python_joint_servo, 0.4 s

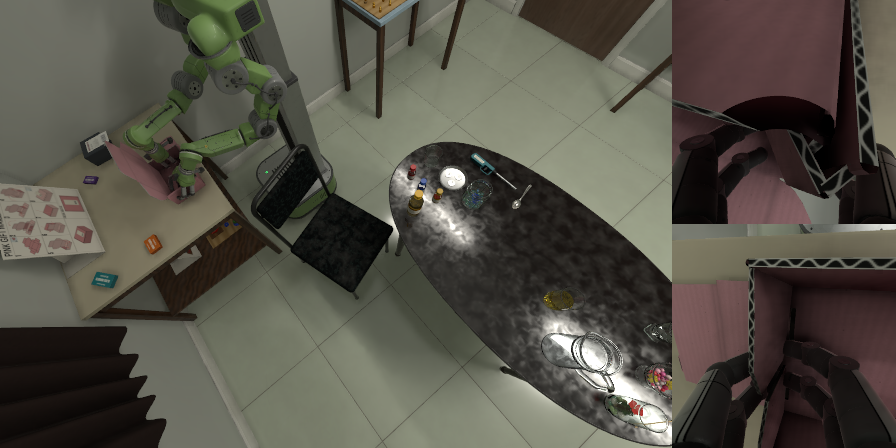R joints -21 -9 72 35 30 -126 -32, 506 -105 15, 3 -26 -97, -9 96 -26, 0, tips 18 -7 145, 18 5 144, -18 4 144, -18 -7 146. L joints -8 -41 61 85 26 -71 -57, 531 113 48, 67 -19 -72, -1 96 -26, 42, tips 19 30 145, 18 -27 145, -18 -25 145, -18 25 145. Torso joints 654. Base. Camera 209 1085 1092, -12 -34 -93, -79 60 -13
right.servo_j([-0.360, -0.163, 1.264, 0.610, 0.519, -2.205, -0.567])
right.gripper.move(0.000)
right.move_thumb(0.018, -0.007, 0.145)
right.move_index(0.018, 0.005, 0.144)
right.move_middle(-0.018, 0.004, 0.144)
right.move_ring(-0.018, -0.007, 0.146)
left.servo_j([-0.133, -0.718, 1.061, 1.476, 0.451, -1.238, -0.994])
left.gripper.move(0.042)
left.move_thumb(0.019, 0.030, 0.145)
left.move_index(0.018, -0.027, 0.145)
left.move_middle(-0.018, -0.025, 0.145)
left.move_ring(-0.018, 0.025, 0.145)
torso.move(0.654)
base.move(0.000, 0.000, 0.000)

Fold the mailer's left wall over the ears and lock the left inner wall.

right.servo_j([-0.358, -0.156, 1.247, 0.605, 0.513, -2.194, -0.576])
right.move_thumb(0.019, 0.024, 0.124)
right.move_index(0.019, -0.030, 0.121)
right.move_middle(-0.017, -0.032, 0.119)
right.move_ring(-0.017, 0.037, 0.111)
left.servo_j([-0.216, -0.730, 0.975, 1.520, 0.166, -1.036, -0.960])
left.gripper.move(0.014)
left.move_thumb(0.019, 0.018, 0.144)
left.move_index(0.018, -0.010, 0.142)
left.move_middle(-0.018, -0.010, 0.142)
left.move_ring(-0.018, 0.011, 0.142)
